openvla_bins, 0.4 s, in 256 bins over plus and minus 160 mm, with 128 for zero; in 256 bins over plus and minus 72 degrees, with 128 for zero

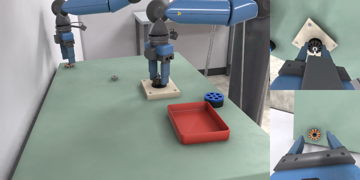R -306 -145 1198, 5 91 40, 54 31 -78, 76. L 84 -41 899, 5 91 41, -61 -29 73, 46. Base. Camera 376, -6 -91 -40

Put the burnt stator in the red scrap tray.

128 128 128 128 128 128 206 127 116 123 128 128 128 99 128 128 128
